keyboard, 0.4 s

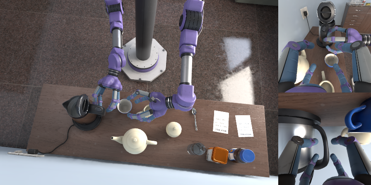R -184 1109 251, -26 27 -93, 63 -68 -38, 67, tips 0 -43 179, 43 0 179, 0 43 179, -44 0 179. L -15 1039 230, -89 45 -4, -35 -63 69, 100, tips 0 60 179, 60 0 179, 0 -60 179, -60 0 179. Camera 1232, 1 96 29, 100 -1 0

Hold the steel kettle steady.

R> a4 f3 s24 e1 x28 thumb 0 16 0 index -17 0 -1 middle 0 -4 -1 ring 16 0 -1
